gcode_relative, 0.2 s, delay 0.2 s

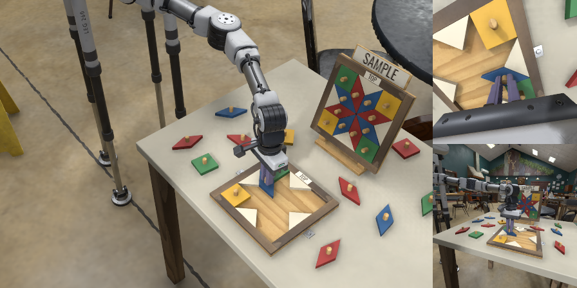R 914 132 837, 1 -1 -100, -100 -8 -1, 11. Base. Camera 1708 -365 1921, -64 28 -71, 42 91 -2

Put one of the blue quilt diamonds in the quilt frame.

G91 G1 X0.0 Y0.0 Z0.0 A0.0 B0.0 C0.0 S30.5
